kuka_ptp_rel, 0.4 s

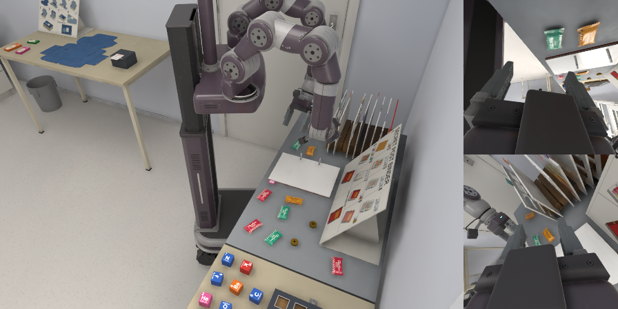R joints 31 38 44 98 -95 -56 38, 399 -180 208, 37 74 -56, 56 -66 -50, 60. L joints -12 54 44 83 68 39 -20, 286 5 85, -37 -52 -77, 63 -75 21, 94. Torso joints 828. Base. Camera 100 -1232 1016, -6 75 -66, 100 4 -5

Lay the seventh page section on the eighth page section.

R: PTP_REL {A1 -16.47, A2 -3.41, A3 -8.79, A4 -3.54, A5 -5.28, A6 12.81, A7 7.38}
